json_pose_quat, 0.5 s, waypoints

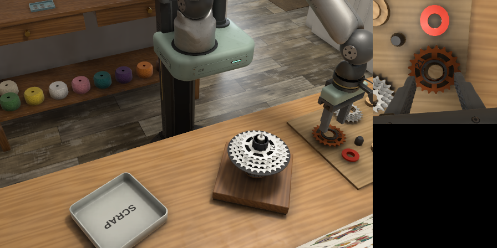R 604 133 62, 0 0 -100, 13 -99 0, 54. Base. Camera 1123 -512 711, -68 30 -66, 41 91 0
{"arm": {"position": [0.604, 0.133, 0.062], "rotation": [0.001, -0.998, -0.066, 0.000], "gripper": 0.054}, "base": [0.000, 0.000, 0.000]}

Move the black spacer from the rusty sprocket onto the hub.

{"arm": {"position": [0.603, 0.135, 0.033], "rotation": [0.001, -0.998, -0.066, 0.001]}}
